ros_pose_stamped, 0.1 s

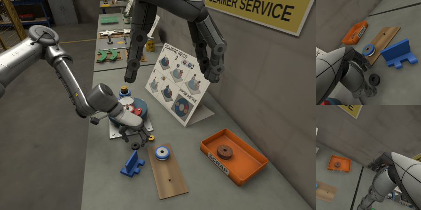R 602 116 1332, 0 0 -100, 100 0 0, 104, tips 9 -10 133, 25 112 135, 7 113 135, -11 113 131. L 499 366 898, 0 0 -100, -97 25 0, 53, tips 13 -16 134, 26 -85 136, 7 -85 135, -11 -43 71. Camera 566 -138 1457, 5 80 -60, 100 -8 -2
right_pose: {position: {x: 0.6023, y: 0.1158, z: 1.3320}, orientation: {x: 0.707, y: 0.707, z: -0.002, w: 0.000}}
right_gripper: {position: 0.1037}
right_thumb: {thumb_x: 0.0088, thumb_y: -0.0099, thumb_z: 0.1331}
right_index: {index_x: 0.0249, index_y: 0.1122, index_z: 0.1349}
right_middle: {middle_x: 0.0065, middle_y: 0.1127, middle_z: 0.1353}
right_ring: {ring_x: -0.0114, ring_y: 0.1131, ring_z: 0.1314}
left_pose: {position: {x: 0.4989, y: 0.3664, z: 0.8984}, orientation: {x: -0.613, y: 0.790, z: 0.000, w: 0.000}}
left_gripper: {position: 0.0531}
left_thumb: {thumb_x: 0.0129, thumb_y: -0.0161, thumb_z: 0.1340}
left_index: {index_x: 0.0259, index_y: -0.0855, index_z: 0.1357}
left_middle: {middle_x: 0.0072, middle_y: -0.0854, middle_z: 0.1353}
left_ring: {ring_x: -0.0108, ring_y: -0.0432, ring_z: 0.0713}

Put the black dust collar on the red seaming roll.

right_pose: {position: {x: 0.6020, y: 0.1156, z: 1.3322}, orientation: {x: 0.707, y: 0.707, z: -0.001, w: 0.000}}
left_pose: {position: {x: 0.4992, y: 0.3662, z: 0.8876}, orientation: {x: -0.613, y: 0.790, z: 0.000, w: 0.000}}
left_gripper: {position: 0.0470}
left_thumb: {thumb_x: 0.0139, thumb_y: -0.0193, thumb_z: 0.1340}
left_index: {index_x: 0.0259, index_y: -0.0814, index_z: 0.1357}
left_middle: {middle_x: 0.0072, middle_y: -0.0812, middle_z: 0.1353}
left_ring: {ring_x: -0.0108, ring_y: -0.0432, ring_z: 0.0714}
